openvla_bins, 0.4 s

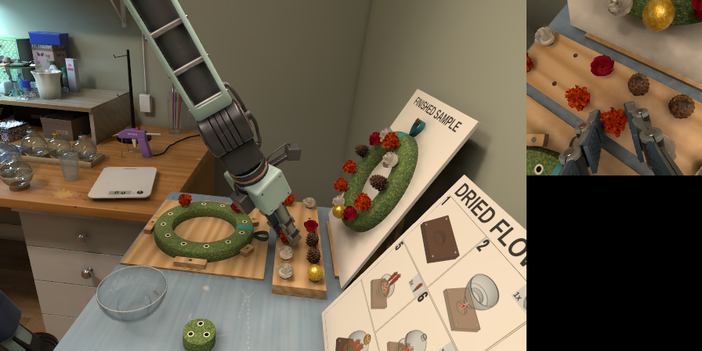R 45 111 714, 36 65 67, 64 35 -68, 28. Camera 410, 7 -91 -40

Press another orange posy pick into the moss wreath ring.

128 124 126 128 128 128 31
